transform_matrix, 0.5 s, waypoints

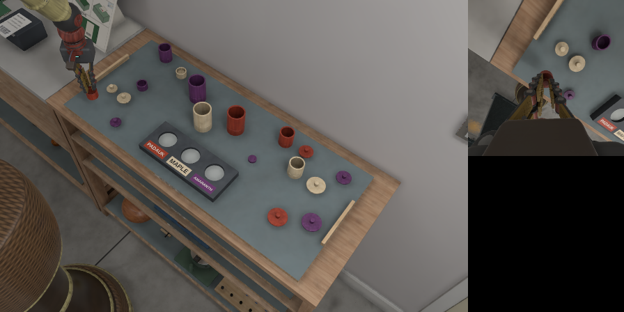R 591 -44 120, 0 1 -100, 31 -95 -1, 11. Base. Camera -273 -761 1232, 55 13 -83, 28 -96 3
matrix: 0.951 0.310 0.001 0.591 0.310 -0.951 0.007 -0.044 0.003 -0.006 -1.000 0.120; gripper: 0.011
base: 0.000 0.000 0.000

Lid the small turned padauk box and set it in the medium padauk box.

matrix: 0.951 0.310 0.001 0.591 0.310 -0.951 0.000 -0.064 0.001 0.000 -1.000 0.125; gripper: 0.000
